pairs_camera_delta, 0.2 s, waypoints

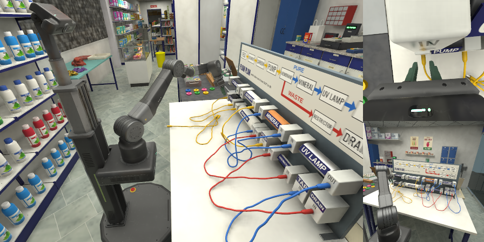R 326 -219 1362, 41 77 49, 7 51 -86, 30. Base. Camera 635, -5 -86 -51

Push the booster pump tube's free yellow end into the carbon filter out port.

position x=-2 y=-5 z=-3 rotation rx=-0.1 ry=+0.0 rz=+0.1 | base forward=+0 left=+0 turn_left=+0.0
